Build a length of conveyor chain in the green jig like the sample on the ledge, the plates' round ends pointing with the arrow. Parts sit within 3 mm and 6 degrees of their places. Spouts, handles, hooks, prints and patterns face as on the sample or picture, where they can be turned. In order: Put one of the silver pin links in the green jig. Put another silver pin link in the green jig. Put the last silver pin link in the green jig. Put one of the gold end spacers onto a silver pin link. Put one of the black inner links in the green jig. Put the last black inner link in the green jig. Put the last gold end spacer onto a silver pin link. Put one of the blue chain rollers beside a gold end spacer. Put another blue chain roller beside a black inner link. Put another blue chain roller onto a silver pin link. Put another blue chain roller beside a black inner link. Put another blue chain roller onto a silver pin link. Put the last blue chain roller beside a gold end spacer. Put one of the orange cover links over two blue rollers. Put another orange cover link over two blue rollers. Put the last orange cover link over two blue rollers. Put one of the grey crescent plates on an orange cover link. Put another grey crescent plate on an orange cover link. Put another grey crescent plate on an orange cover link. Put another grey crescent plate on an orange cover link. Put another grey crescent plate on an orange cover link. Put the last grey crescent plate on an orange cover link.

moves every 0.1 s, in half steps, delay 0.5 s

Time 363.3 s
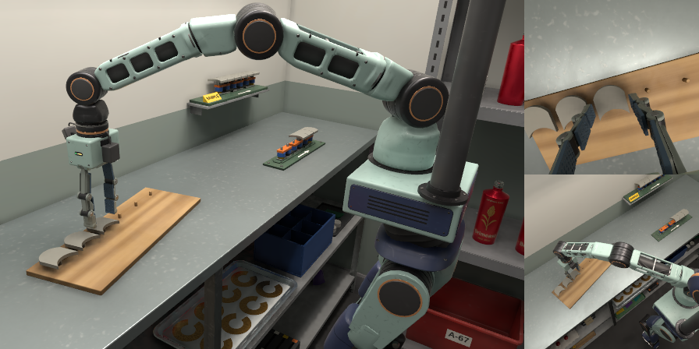C523 R419615468500600500531500595061e502514469

R500516500
R500514500
R500510500
hold
R500502500500500500483
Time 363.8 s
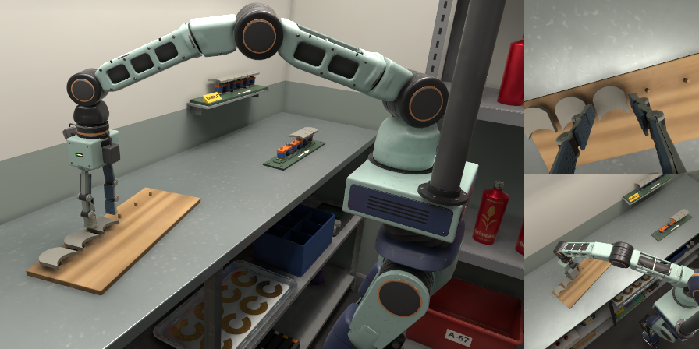C523 R419616468500600500531500595061e502514469

R498500499
hold
R500500500
hold
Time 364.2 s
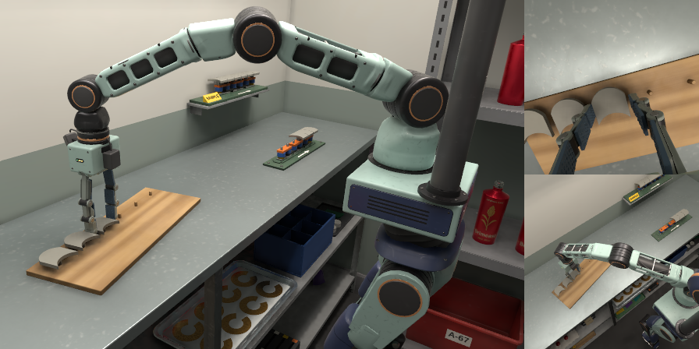C523 R419619468500600500531500595061e501516469

hold
R500490500
R500480500
R500466500
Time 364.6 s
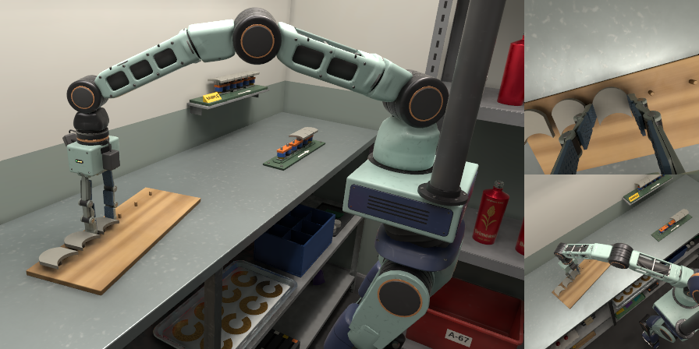C523 R419619467500600500531500595055e501516469

R503454503
R513436513500502500500
R526422532500506500500
R546438557498512499500
